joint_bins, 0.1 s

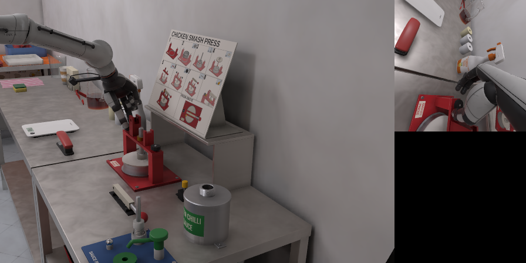R joints -25 23 87 -7 43 -57, 688 287 137, 22 -31 -92, 50 85 -16, 51, tips 14 26 177, 34 98 178, 9 98 178, -14 57 94, -30 55 85. Torso joints 409. Base. Camera 186 -1100 615, 47 82 -33, 87 -49 2

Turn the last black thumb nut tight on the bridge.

126 132 123 126 130 130 74 129 129 128 128 128 128 128 128 128 128 128 128 128 128 128 128 128 128 128
